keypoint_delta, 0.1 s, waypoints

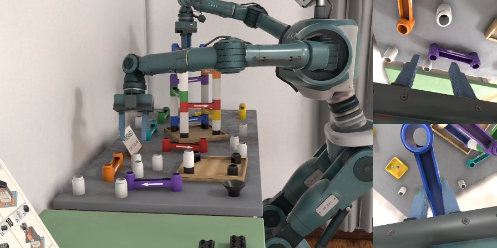R -2 162 2134, -1 100 0, -47 0 -88, 23. L -157 351 1417, -3 94 -34, 99 -1 -12, 52. Base. Camera 486, 0 22 98, 100 1 0

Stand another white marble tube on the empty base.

R504466430490501480511501520 L494509501498501498498500500 B500500500
